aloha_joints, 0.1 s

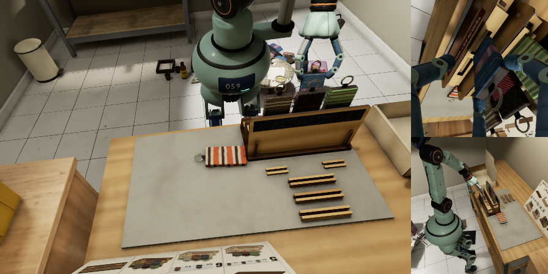R joints -41 -4 139 -43 33 75, 303 163 190, 37 -8 -93, 93 3 37, 69, tips 0 -42 147, 37 21 146, -37 21 146. Torso joints 285. Base. Camera 845 -143 612, -65 -1 -76, 9 99 -8
[-0.708, -0.073, 2.425, -0.758, 0.582, 1.303, 0.48, 0.000, -0.042, 0.147, 0.037, 0.021, 0.146, -0.037, 0.021, 0.146, 0.285, 0.000, 0.000, 0.000]

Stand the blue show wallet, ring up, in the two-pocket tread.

[-0.707, -0.075, 2.426, -0.757, 0.581, 1.301, 0.38, 0.000, -0.042, 0.147, 0.031, 0.021, 0.146, -0.031, 0.020, 0.146, 0.285, 0.000, 0.000, 0.000]
